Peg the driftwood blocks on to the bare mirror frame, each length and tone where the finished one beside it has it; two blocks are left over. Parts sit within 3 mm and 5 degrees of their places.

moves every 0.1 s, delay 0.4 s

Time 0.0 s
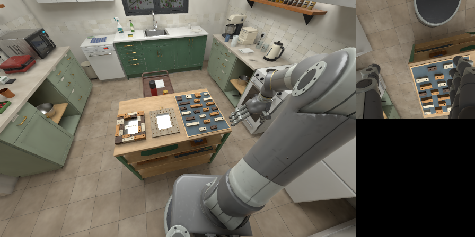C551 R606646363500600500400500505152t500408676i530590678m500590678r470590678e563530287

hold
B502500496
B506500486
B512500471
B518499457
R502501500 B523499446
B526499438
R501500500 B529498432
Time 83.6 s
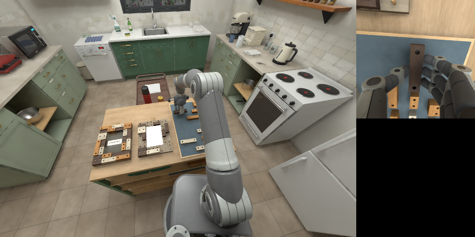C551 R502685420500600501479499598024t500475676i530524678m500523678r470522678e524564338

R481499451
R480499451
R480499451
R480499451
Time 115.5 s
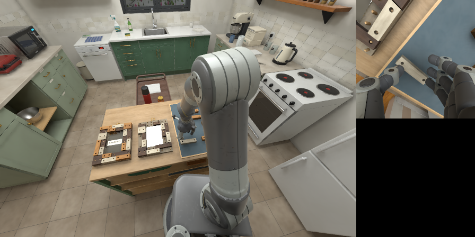C551 R515683361503600505558494581050t500462676i530535678m500535678r470535678e521534301

R532501501500481500500
R531501502500481500500
R531502501500481500500
R531503501500481500500
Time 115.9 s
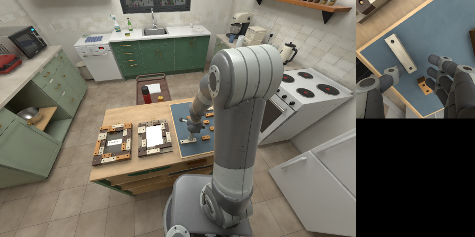C551 R529683362502600506533493594050t500462676i530535678m500535678r470535678e530533301

R530505501500482500500
R524508501501484500500
R517511501501486500500
R509507500500492499500
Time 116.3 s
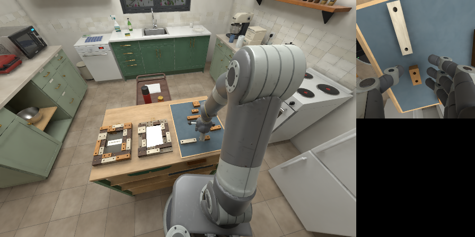C551 R543684362500600507504493600050t500462676i530535678m500535678r470535678e540533303

hold
R500500500
hold
hold
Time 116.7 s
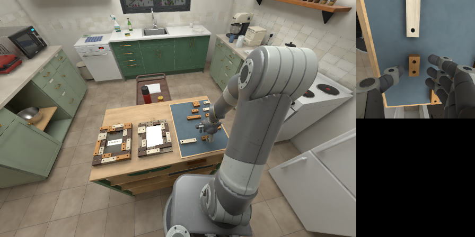C551 R551688363498600507484493598050t500462676i530535678m500535678r470535678e546535306

hold
R500510500t500506499i500495500m500495500r500495500
R500519500
R500519501i500495500r500495500
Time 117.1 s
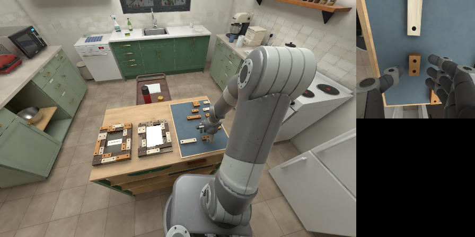C551 R551688363499600507484493598050t500462676i530535678m500535678r470535678e545535306

R500514501t500505500i500495500m500495500r500495500
R500507499t500504500i500495500m500496500r500495500
Rt500504500i500495500m500496500r500495500
R500500500t500504500i500495500m500496500r500495500
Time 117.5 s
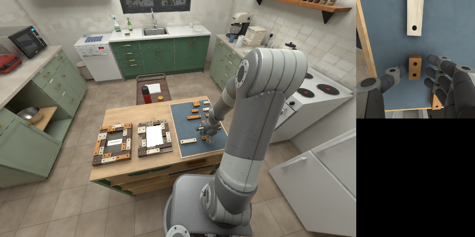C551 R551694363499600507484493598041t500467676i530531678m500531678r470531678e546538311

Rt500504500i500495500m500496500r500495500
Rt500504500i500495500m500496500r500495500
Rt500504500i500495500m500496500r500495500
Rt500499500i500499500m500496500r500499500
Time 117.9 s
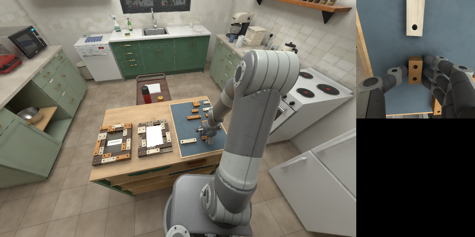C551 R551696363499600507484493598032t500471676i530525678m500527678r470526678e547539313

Rm500496500
R500499500i500501500m500499500
R500493500t500504499i500497499r500497499
R500486500t500508498i500496499m500499499r500496499
